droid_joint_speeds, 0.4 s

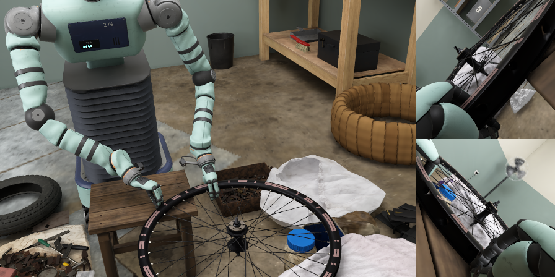R joints 61 13 -79 59 -43 -35 114, 530 100 311, 33 26 -91, 71 57 42, 0, tips 13 33 104, 18 42 105, 4 35 102. L joints 17 28 -22 80 118 27 -96, 493 288 273, 30 3 -95, -95 -9 -30, 0, tips 12 -37 102, 18 -42 104, 3 -39 102. Torso joints 7. Camera 1664 36 1116, -87 19 -45, 24 97 -6

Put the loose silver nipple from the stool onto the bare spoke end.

[0.00, 0.02, -0.03, 0.03, -0.05, 0.06, 0.01, 1.00, 0.000, 0.000, 0.000, 0.000, 0.000, 0.000, 0.000, 0.000, 0.000, -0.12, -0.12, 0.09, 0.08, -0.12, 0.10, -0.02, 1.00, 0.000, 0.000, 0.000, 0.000, 0.000, 0.000, 0.000, 0.000, 0.000, 0.000]
